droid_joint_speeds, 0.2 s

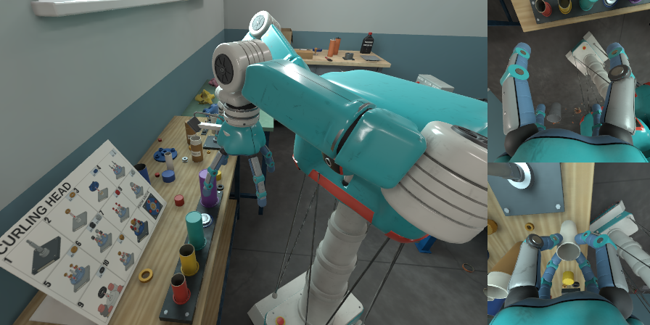R joints 37 125 -94 119 -76 32 80, 150 -600 86, 0 1 -100, -7 100 1, 29, tips 0 -21 124, 21 0 123, 0 21 124, -22 0 123. L joints 106 22 -66 78 -75 101 -10, 417 -24 356, 0 0 -100, -1 -100 0, 126, tips 0 73 123, 73 0 123, 0 -73 123, -73 0 123. Torso joints 528. Base. Camera 619 307 663, -44 -70 -57, -85 52 2

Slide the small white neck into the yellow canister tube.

[0.07, 0.23, 0.12, 0.10, 0.18, 0.20, -0.14, 0.88, 0.000, 0.000, 0.000, 0.000, 0.000, 0.000, 0.000, 0.000, 0.000, 0.000, 0.000, 0.000, 0.00, 0.00, 0.00, 0.01, 0.00, 0.00, 0.00, 0.00, 0.000, 0.000, 0.000, 0.000, 0.000, 0.000, 0.000, 0.000, 0.000, 0.000, 0.000, 0.000, 0.000, 0.000, 0.000, 0.00]
